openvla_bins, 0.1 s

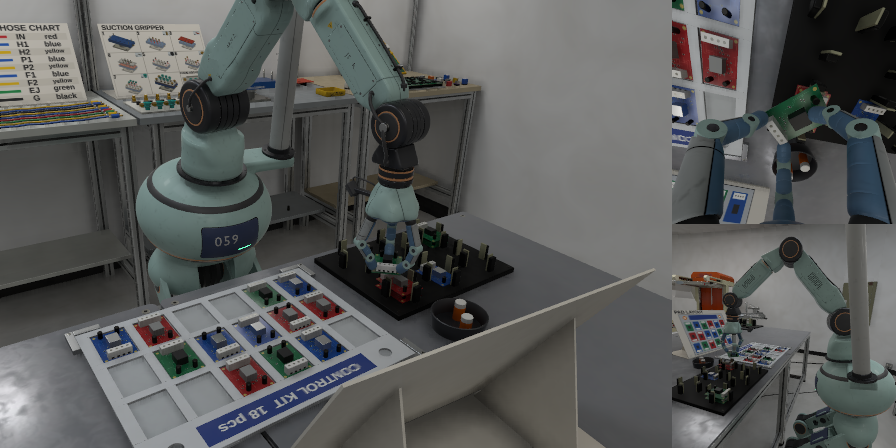R 94 66 980, -5 91 41, 93 -11 34, 48, tips 0 -29 146, 34 20 147, -24 14 146. Base. Camera 528, 5 -91 -40

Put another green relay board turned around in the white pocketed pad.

121 135 111 130 94 113 60 128 128 128 128 128 128 128 128 128 128 128 128
